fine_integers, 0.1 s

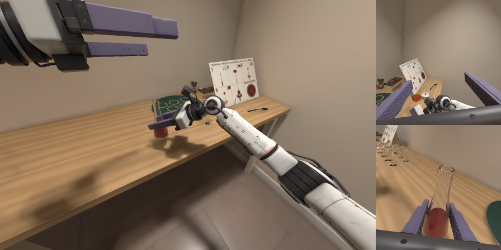R 580 161 114, 19 88 -42, 98 -21 0, 48. L 459 88 403, 64 -77 -7, -73 -63 27, 128. Base. Head 3 36. Camera 157 4 419, 80 4 -59, 4 -100 0
57975,16125,11368,-17130,-13817,-10900,4773,45912,8826,40324,17910,-5511,14654,12800,0,0,0,449,6369

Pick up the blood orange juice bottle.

55459,14308,15365,-17076,-13823,-10884,3772,45888,8801,40323,17918,-5510,14655,12800,-1,-1,0,449,6369
